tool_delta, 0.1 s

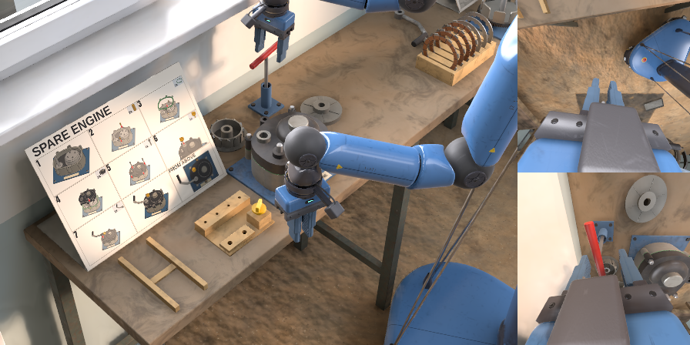R 26 1214 1690, -6 100 4, 82 7 -56, 54. L 80 1215 1089, 0 100 0, 88 0 47, 19. Base. Camera 1402, 0 70 72, 100 0 0

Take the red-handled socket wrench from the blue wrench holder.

R501500528 L500500500 B500500500
